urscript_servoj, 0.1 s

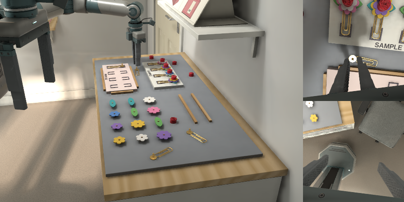R joints 119 46 -83 129 -56 98 -93, 396 -194 312, 0 0 -100, 0 -100 0, 128. L joints 81 89 -86 93 90 -85 39, 448 680 53, 0 0 -100, 57 -82 0, 20. Torso joints 691. Base. Camera 753 -792 616, -14 88 -46, 99 15 -1
servoj([2.0783, 0.8021, -1.4435, 2.2548, -0.9812, 1.7120, -1.6229]) # right
rq_move(0) # right
servoj([1.4153, 1.5603, -1.4996, 1.6252, 1.5625, -1.4804, 0.6754]) # left
rq_move(216) # left
set_torso([0.691])
set_base([0.000, 0.000, 0.0000])

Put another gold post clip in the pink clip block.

servoj([1.3890, 1.5589, -1.5163, 1.6170, 1.5618, -1.4390, 0.6860]) # left
set_base([0.000, 0.000, 0.0001])
